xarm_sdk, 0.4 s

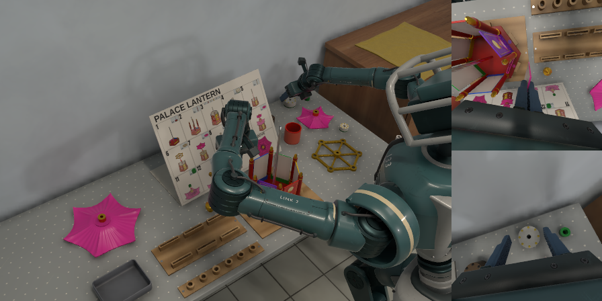R 715 -338 41, 56 -15 -81, -26 -97 -1, 66. L 504 176 154, 0 1 -100, 46 89 1, 2. Base. Camera -202 918 1175, 52 -52 -68, -69 -72 2
right.set_servo_cartesian([715.3, -338.1, 41.5, -179.5, -35.7, -15.4])
right.set_gripper_position(512)
left.set_servo_cartesian([503.6, 175.9, 154.1, 179.7, -0.2, 152.3])
left.set_gripper_position(14)
base.move(0.0, 0.0, 0.0)

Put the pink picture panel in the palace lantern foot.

right.set_servo_cartesian([715.1, -338.0, 41.2, -179.5, -35.7, -15.4])
left.set_servo_cartesian([480.7, 124.1, 148.5, 180.1, 0.0, 141.5])
left.set_gripper_position(0)
